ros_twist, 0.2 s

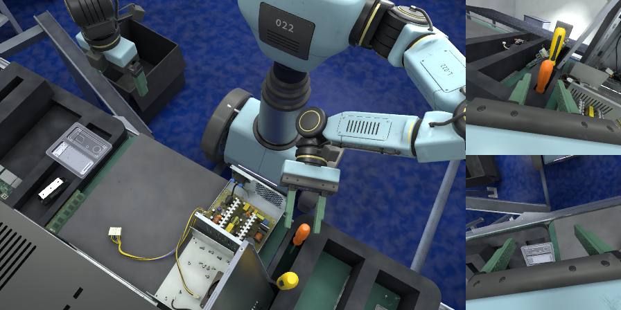R 415 -249 968, 0 0 -100, 0 100 0, 110. L 490 246 913, 92 33 -21, 34 -94 3, 46. Camera 740 235 1633, -39 -23 -89, -51 86 0

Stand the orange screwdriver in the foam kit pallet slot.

right_twist: {linear: {x: 0.000, y: 0.000, z: 0.000}, angular: {x: 0.00, y: 0.00, z: 0.00}}
right_gripper: {position: 0.110}
left_twist: {linear: {x: -0.080, y: -0.030, z: 0.083}, angular: {x: 0.00, y: 0.00, z: 0.00}}
left_gripper: {position: 0.080}
